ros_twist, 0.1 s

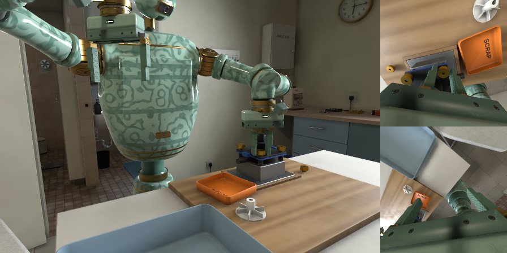R 414 -190 337, 0 0 -100, -64 -77 0, 110. L 442 200 118, 1 -1 -100, -41 -91 1, 30. Base. Camera 946 -285 309, -88 44 -17, 45 89 -2

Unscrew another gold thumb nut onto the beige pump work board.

right_twist: {linear: {x: 0.000, y: 0.000, z: 0.000}, angular: {x: 0.00, y: 0.00, z: 0.00}}
right_gripper: {position: 0.110}
left_twist: {linear: {x: 0.000, y: 0.000, z: 0.000}, angular: {x: -0.01, y: 0.01, z: -1.98}}
left_gripper: {position: 0.030}
cmd_vel: {linear: {x: 0.000, y: 0.000}, angular: {z: 0.00}}
